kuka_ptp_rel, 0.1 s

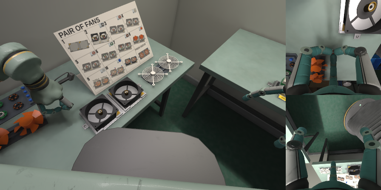R joints 110 80 -91 137 -118 125 91, 297 -355 195, 0 0 -100, -24 97 0, 142, tips 0 -82 147, 71 41 147, -71 41 147. L joints 84 76 -90 133 -128 105 -75, 335 347 74, 0 0 -100, -16 -99 0, 7, tips 0 11 132, 11 -6 132, -10 -6 132. Torso joints 318. Base. Camera 96 6 542, 57 5 -82, 8 -100 0

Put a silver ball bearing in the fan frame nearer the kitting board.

L: PTP_REL {A1 -0.38, A2 -4.25, A3 0.44, A4 0.37, A5 -0.73, A6 1.01, A7 4.07}
L: GRIP(0.0)
